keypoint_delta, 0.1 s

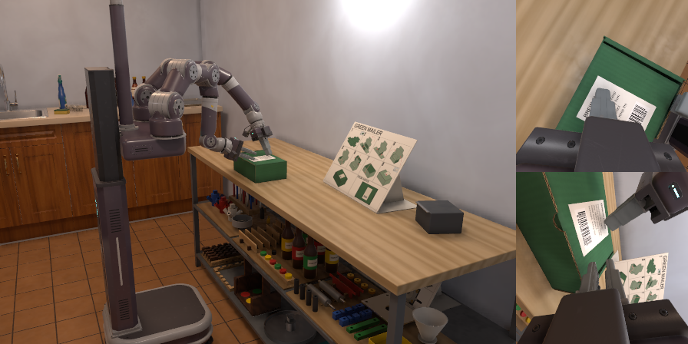R -29 484 1937, 83 39 39, 35 -92 17, 14. L 46 493 2027, 36 87 -34, -72 3 -69, 0. Base. Camera 602, 0 28 96, 100 1 0

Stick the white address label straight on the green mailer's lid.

R510494479500500501500499501 L480502490500500499500500499 B500500500
